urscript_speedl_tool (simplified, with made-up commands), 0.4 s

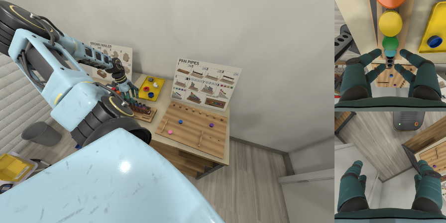R 409 252 -91, 0 100 0, -61 0 79, 112, tips 19 -66 131, 19 66 131, -19 66 131, -19 -66 131. L -215 515 493, 24 97 -9, 33 0 95, 37, tips 18 27 130, 19 -26 131, -19 -17 129, -19 17 129. Base. Head 52 53. Camera 658, 0 80 60, 100 0 0

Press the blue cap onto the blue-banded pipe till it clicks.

right: speedl(in_tool([0.001, -0.001, 0.000, 0.00, 0.00, 0.00]), a=5)
right: rq_move(0)
right: set_thumb([0.000, 0.000, 0.000])
right: set_index([0.000, 0.000, 0.000])
right: set_middle([0.000, 0.000, 0.000])
right: set_ring([0.000, 0.000, 0.000])
left: speedl(in_tool([-0.116, 0.001, 0.010, 0.00, 0.00, 0.00]), a=5)
left: rq_move(167)
left: set_thumb([0.000, -0.008, 0.003])
left: set_index([0.000, 0.004, 0.000])
left: set_middle([0.000, -0.005, 0.002])
left: set_ring([0.000, 0.005, 0.003])
set_base([0.000, 0.000, 0.000])
set_head([0.00, 0.00])
